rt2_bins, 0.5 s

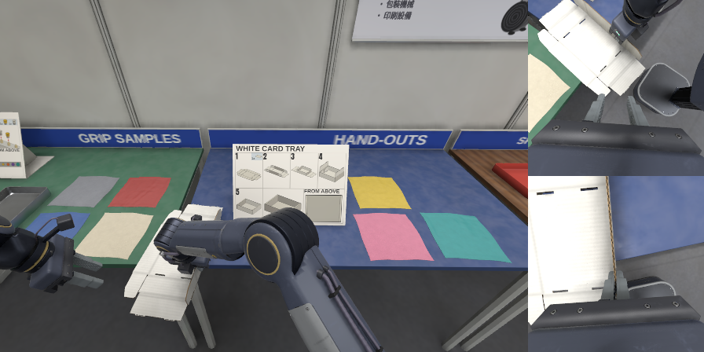R 490 202 834, 26 -5 -96, -13 -99 2, 2. L 380 400 974, 23 -41 -89, -86 -51 1, 40. Base. Camera 59 2 1511, 80 0 -61, 0 -100 0

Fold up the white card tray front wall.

0 129 133 126 81 134 127 255 128 128 128 128 128 128 162 128 128 128
